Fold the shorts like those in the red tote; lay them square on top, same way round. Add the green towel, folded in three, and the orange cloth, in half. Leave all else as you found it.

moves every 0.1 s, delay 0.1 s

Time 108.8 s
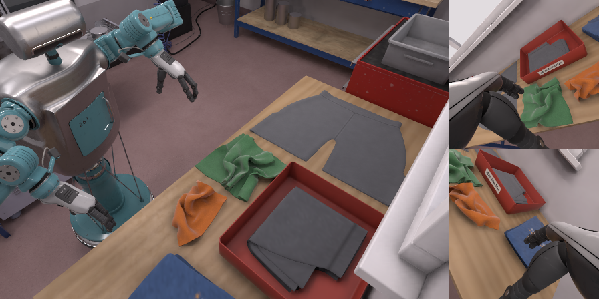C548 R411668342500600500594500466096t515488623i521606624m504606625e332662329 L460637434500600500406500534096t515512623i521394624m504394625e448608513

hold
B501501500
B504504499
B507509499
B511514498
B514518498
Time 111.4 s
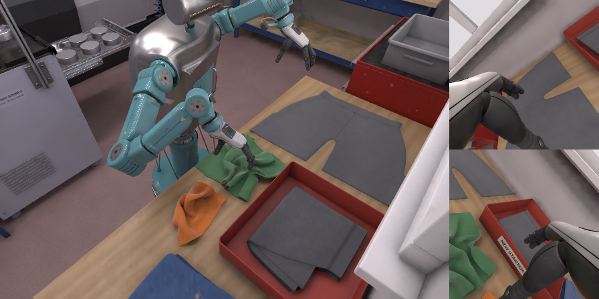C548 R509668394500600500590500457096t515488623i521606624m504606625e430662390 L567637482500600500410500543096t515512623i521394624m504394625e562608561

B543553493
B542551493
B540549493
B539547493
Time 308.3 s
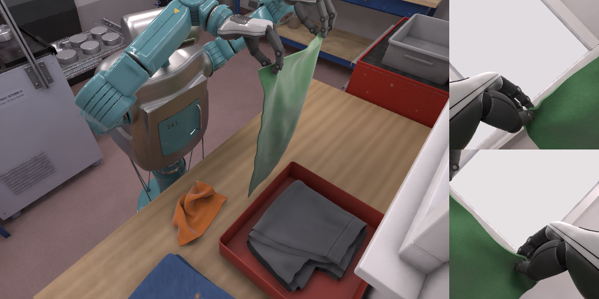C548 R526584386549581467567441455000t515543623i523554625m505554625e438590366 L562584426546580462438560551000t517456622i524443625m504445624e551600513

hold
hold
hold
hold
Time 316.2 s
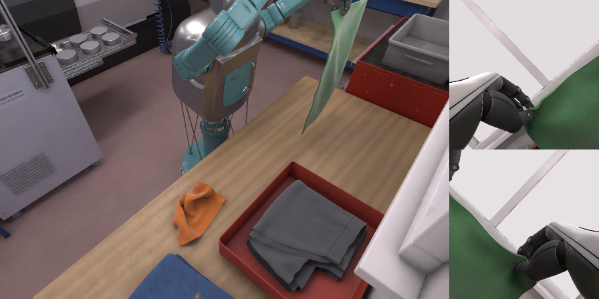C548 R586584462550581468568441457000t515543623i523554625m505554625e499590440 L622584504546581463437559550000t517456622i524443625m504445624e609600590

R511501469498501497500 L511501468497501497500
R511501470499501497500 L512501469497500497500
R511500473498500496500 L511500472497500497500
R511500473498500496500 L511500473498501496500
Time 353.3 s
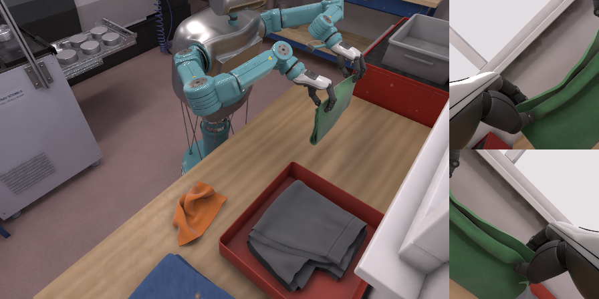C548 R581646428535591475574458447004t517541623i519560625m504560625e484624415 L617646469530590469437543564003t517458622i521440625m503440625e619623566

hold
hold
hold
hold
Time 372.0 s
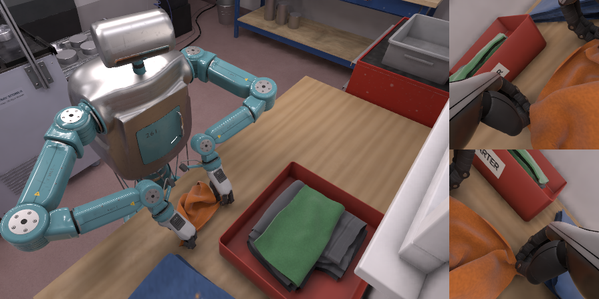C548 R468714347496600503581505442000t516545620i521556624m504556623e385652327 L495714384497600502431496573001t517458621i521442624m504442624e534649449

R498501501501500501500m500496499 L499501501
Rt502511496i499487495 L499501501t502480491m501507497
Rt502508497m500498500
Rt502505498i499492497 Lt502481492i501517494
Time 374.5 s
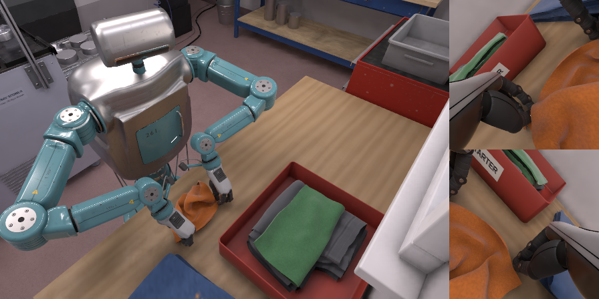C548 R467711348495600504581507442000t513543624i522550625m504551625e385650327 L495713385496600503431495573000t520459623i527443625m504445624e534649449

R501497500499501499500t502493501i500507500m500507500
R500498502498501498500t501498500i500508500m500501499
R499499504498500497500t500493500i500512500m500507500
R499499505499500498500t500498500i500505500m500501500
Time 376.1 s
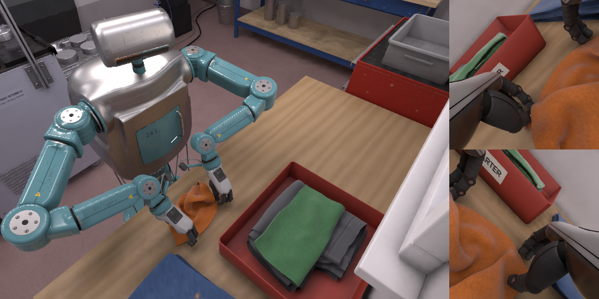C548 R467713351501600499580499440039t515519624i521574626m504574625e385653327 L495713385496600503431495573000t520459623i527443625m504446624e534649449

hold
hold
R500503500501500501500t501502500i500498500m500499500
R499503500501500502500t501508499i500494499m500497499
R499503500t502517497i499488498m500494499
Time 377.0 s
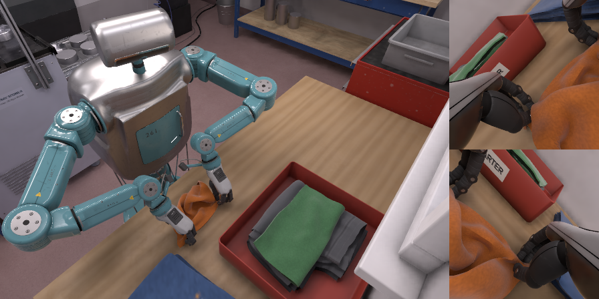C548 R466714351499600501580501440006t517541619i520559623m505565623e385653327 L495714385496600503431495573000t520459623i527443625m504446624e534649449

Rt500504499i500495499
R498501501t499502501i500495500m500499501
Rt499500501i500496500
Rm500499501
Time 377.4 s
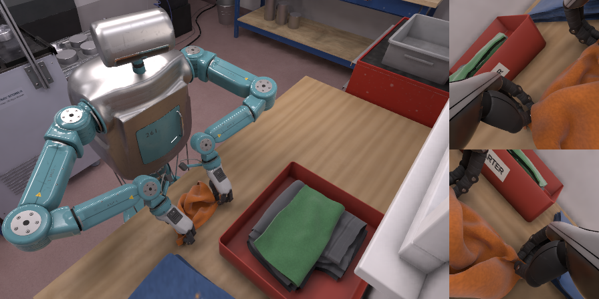C548 R466714352500600500580501440004t517542620i521559623m504561623e385653327 L495713385496600503431495573000t520459623i527443625m504446624e534649449

R498501500t499500500
Rt499500501
R498502501t499502500i500495499m500498500
Rt500509497i499491497m500496499
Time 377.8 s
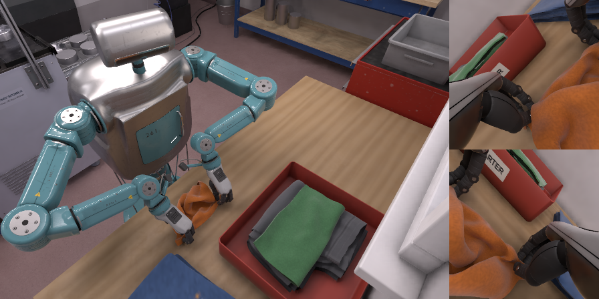C548 R466714352500600500580501440004t517540621i521559624m504560624e384653327 L495713385496600503431495573000t520459623i527443625m504446624e534649449

Rt501515494i499487495m500494498
R498502501t501518492i499485494m501493497
Rt502519492i500484494
R498502501t502519491i499483493m501494497
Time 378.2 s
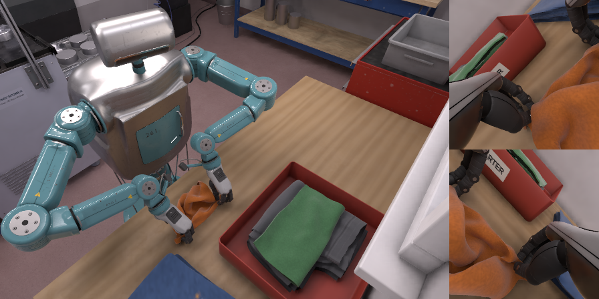C548 R465714352500600500580500440001t517542621i520558624m504558623e384653327 L495713385496600503431495573000t520459623i527443625m504446624e534649449

Rm500494498
R499502501t501520491i499482493m500493498
hold
R499500501
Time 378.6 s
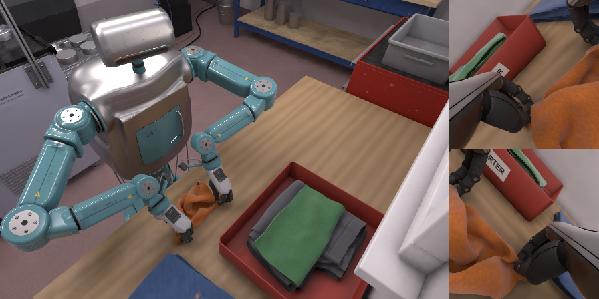C548 R465714352500600500580500440001t516542622i520559624m504557624e384653327 L495713385496600503431495573000t520459623i527443625m504446624e534649449

R499499501t501521490i498481492m500492497
R500498500t501522490
hold
hold
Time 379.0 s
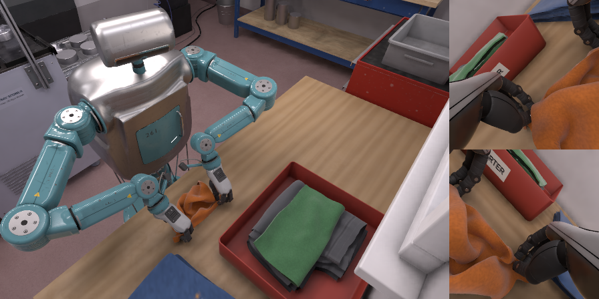C548 R465714352499600501580501440001t518541622i525557625m504556624e384653327 L495713385496600503431495573000t520459623i527443625m504446624e534649449

R500500500t500523489
hold
R500499500 L500499499
R502491499e503492499 L502492499
R505482498501500501500 L504483499
R506478498501499502500 L505478499m501504498
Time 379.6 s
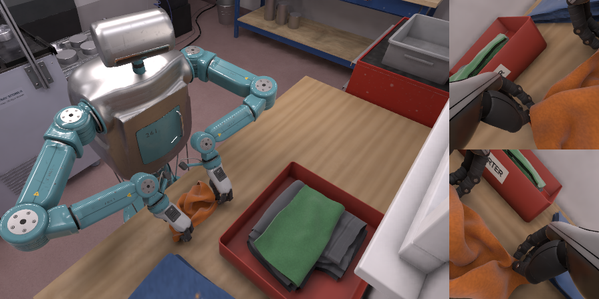C548 R465711352499600501580501440001t519541622i525557625m504556624e384652327 L495711384496600503431495573000t517453621i527444625m504450622e534648449

R506478497502499502500 L504477499t502486493
R506477497501499502500 L504477498i495511495e502484502
R507476497 L505477498t499514506i496495503m500496503e502483503
R510470497500500499500 L510471497498500498500t500511506i497498502m499499503
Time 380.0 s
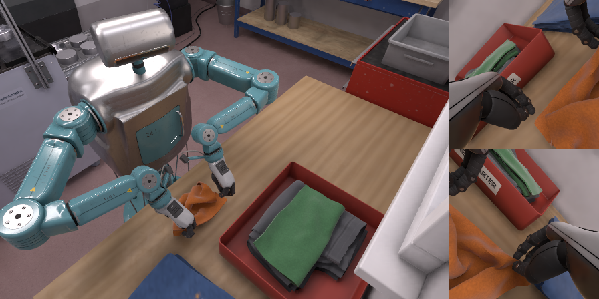C548 R468702351496600502581504441001t519541622i525557625m504556624e386647326 L497702384496600503431495573000t515446618i522450623m505449622e535642451

R514464496499500497500 L514464497497500497500i500501502m500500503
R516461496497500496500 L516461497497500496500t501507503i499504498m500498501
R516461497497500496500e510480500 L516461497496500496500t502502501i499508497m501500500
R513467498497500496500 L513467498497500497500t500507502i499504499m500498501
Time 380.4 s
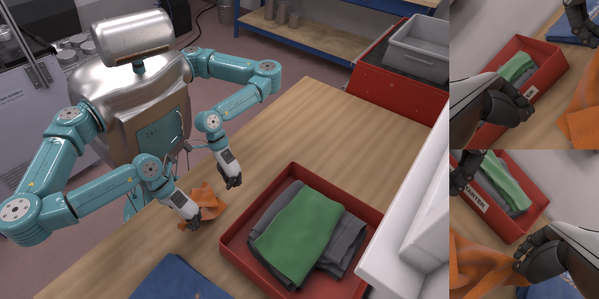C548 R473687349501600500581499441001t519541622i525557625m504556624e389641326 L503687382500600499431501573000t514448620i522447626m504450624e536635454

R507482499 L507482499i500503500
Lt500508502
Lt499507501i500502499m499498501
R500500500 L500500500t499507501
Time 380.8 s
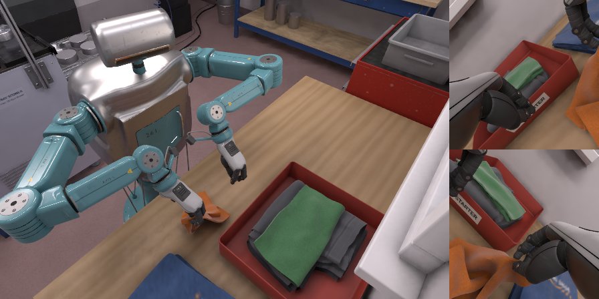C548 R476680349503600498581496441001t519541622i525557625m504556624e391636326 L506680382502600497432504573000t515449620i523447626m504451624e537630456

Lt499507502i500501500
Lt499507502
Lt498507502i501500500m500496502
hold
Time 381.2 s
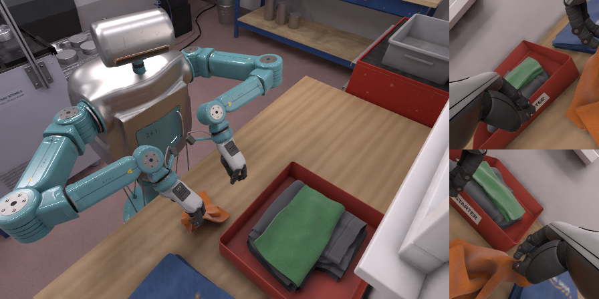C548 R476680349503600498581496441001t519541622i525557625m504556624e391636326 L506680382502600497431504573000t514450619i524448626m503452623e537630456

Lt498507501
Lt498507501i500498500m499496502
L500502499500501500500t498507501i501496501
L499509496502503501500t498509502i501493502m498494503
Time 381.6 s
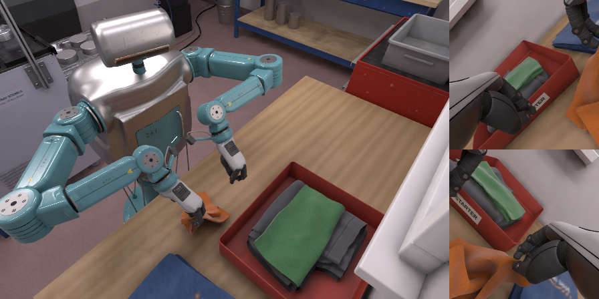C548 R476680349503600498581496441001t519541622i525557625m504556624e391636326 L506680382502600497432504573000t514452618i524450626m504452623e537630456

L498515494503505502500t497513502i502491502m498491503
L498517492504507503500t498515502i501487503m499491501
L498517492503507503500t500510501i501492501m500493500
L498516492503507503500t501507502i499493500m501493500
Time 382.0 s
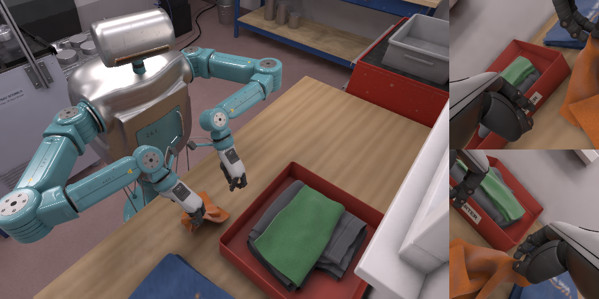C548 R476680349503600498581496441001t519541622i525557625m504556624e391636326 L505686379499600501437498578010t511466621i525441628m502442626e537633455

L497515491503507502500t502503502i499494500m501496500
L497514490503507502500t502504502i499494499m501495500
L497514491503506502500i498496499m501497500
Rm501492496 L497514491503506502500t501503501i498497499m501496500
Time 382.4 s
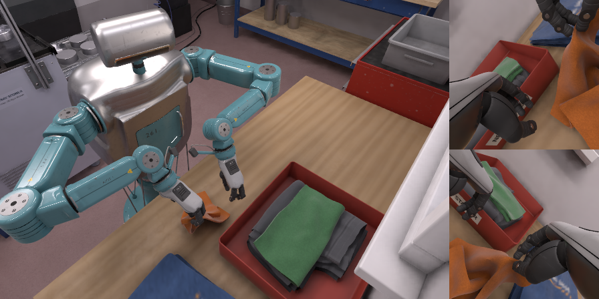C548 R476680349503600498581496441001t519541622i525557625m504556624e391636326 L504692376496600506446493584022t513472623i524434627m503436626e536637453

L497513490502506502500t501503501i498498499m501497500
L497512490502505501500i499497499m501496499
Rm500492496 L497511490502505501500t501503500
L496511489502505501500t501502500i499497499m500497499
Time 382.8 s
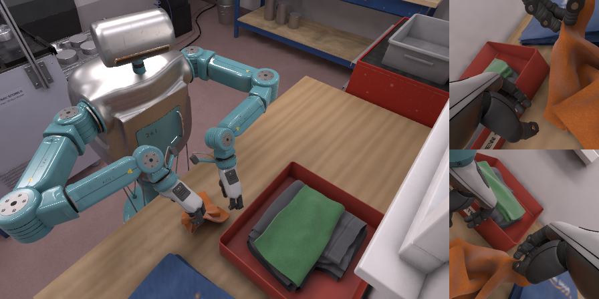C548 R476680349503600498581496441001t519541622i525557625m505556624e391636326 L502698372495599510453488587029t514475624i522431626m504432625e534640450

L496511488502505501500t501503500m500497500e494503491
L496510488501505501500t500503501i500497500m500496501
L497509489501505501500
L499506493m500495500
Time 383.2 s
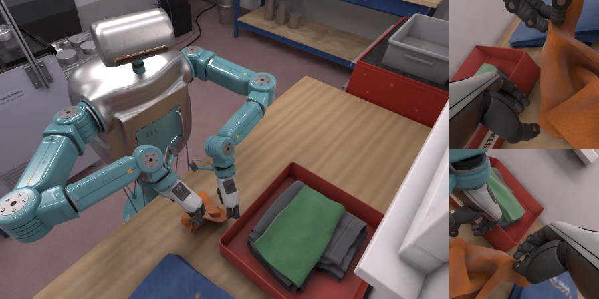C548 R476680349503600498581496441001t519541622i525557625m504556624e391636326 L500702367494599513459486590035t515479624i521428625m504429625e532642446

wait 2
Lm500496500
hold
L501502499
L501506499
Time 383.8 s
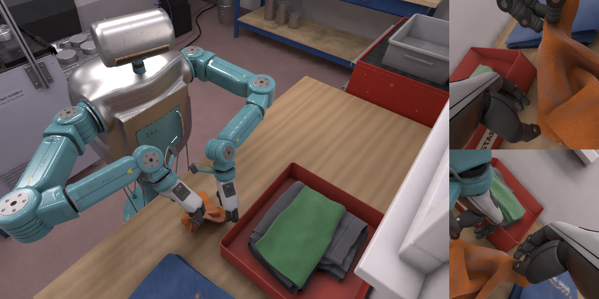C548 R476680349503600498581496441001t519541622i525557625m504556624e391636326 L500703366494599514461485591037t515480625i521427626m504427625e531643445

L501511499m499497501
L501514500
L501515500
L501515500m499499500
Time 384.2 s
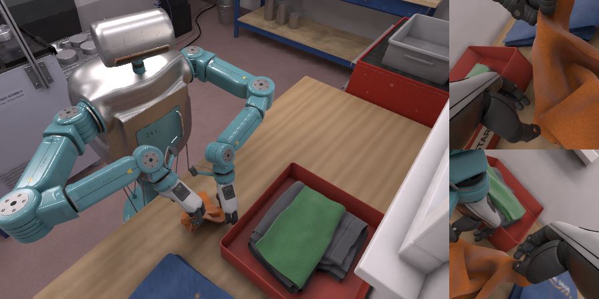C548 R476680349503600498581496441001t519541622i525557625m504556624e391637326 L499707366494599514461485591038t515480625i521427626m504425626e531646445

L501514499
L501512499t500498500i500502500m500501500
L501508500t500496499m500501499
L501504501t501492498i500505499m500503499
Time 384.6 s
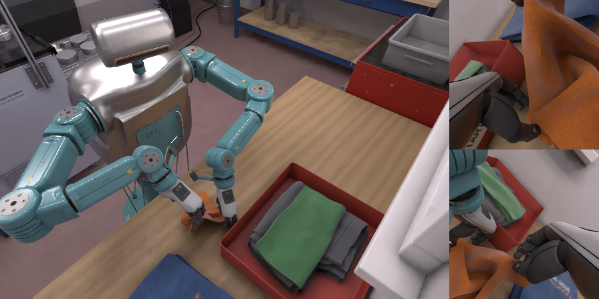C548 R476680349503600498581496441001t519541622i525557625m504556624e391637326 L499712366494599514461485591037t515479625i521428626m504426626e530649444

L500501502t501485497i499509498m500505499
L499501503500500500500t502481495i499512497m500506498
L498501503499500499500t501482495i499512497m501507498
L499501503498500499500t499509503i501496502m500499501
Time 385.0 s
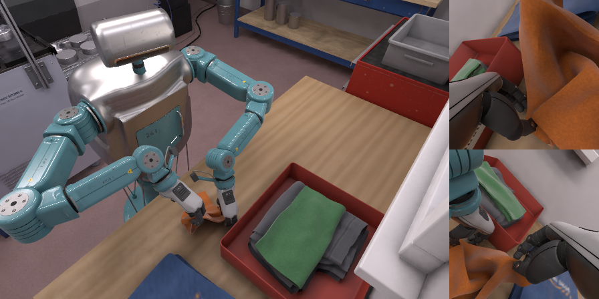C548 R476680349503600498581496441001t519541622i525557625m504556624e391637326 L499714367494599514461485591017t516465622i521437624m504431624e530650445

L499500503497500499500t498512504i501495503m500501502
L499501503496500498500t499508503i501496501m500498501e503498504
L499501502496500498500t501489497i500508498m500504499
Lt500501500i499500500m500502500
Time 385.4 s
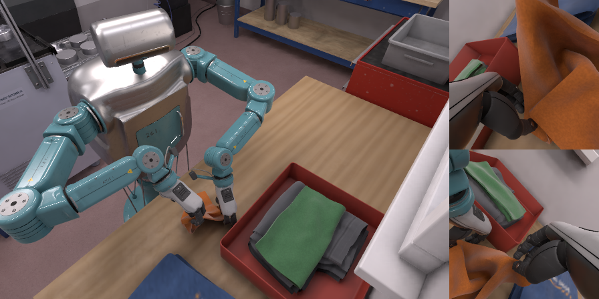C548 R476680349503600498581496441001t519541622i525557625m504556624e391636326 L499714368496599509461490591021t515470624i521436625m504433625e531650446

Lt500505501i500498501
Lt499508502
Lt500505501
Lt500503501
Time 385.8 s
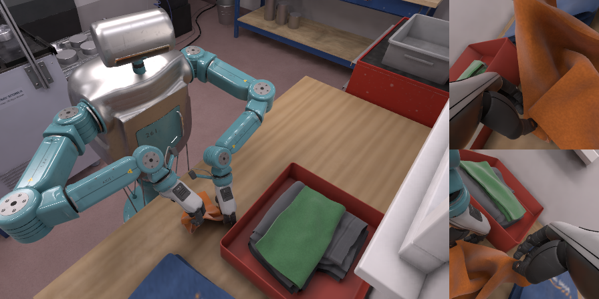C548 R476680349503600498581496441001t519541622i525557625m504556624e391636326 L499714368497600507461492592019t515470624i521437625m504435625e532650447

Li500499500
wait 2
L499502501497500499500t500499500
L498502502495500498500t501493498i500503499m500501499
L498502503495500497500t500497500i500502500m500502500
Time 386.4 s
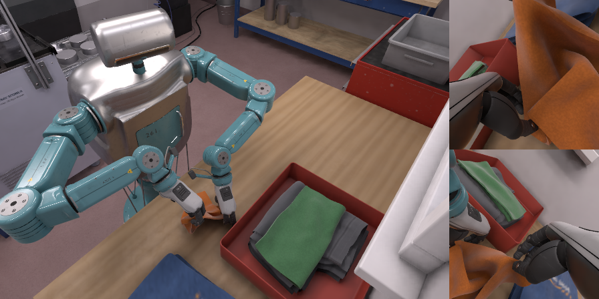C548 R476680349503600498581496441001t519541622i525557625m504556624e391636326 L499714368498600505461495592021t514471625i521435625m504435625e532650447

L499502503495500498500t501496499m500501500
L499502503497500499500t501489497i499506498m500503499
L499503503t503478492i499514495m500507497
Lt503474489i499517493m500509496
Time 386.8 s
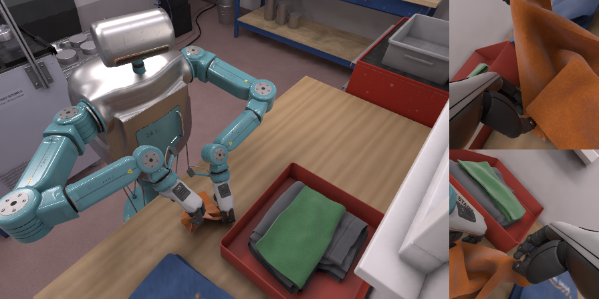C548 R476680349503600498581496441001t519541622i525557625m504556624e391636326 L498714369500600499461501592009t515463623i521440624m504437624e533651449

L500501502m500507498
L500501502501500500500
L500501502502500501500
L499500501503500501500t502481491i500514495m501506498
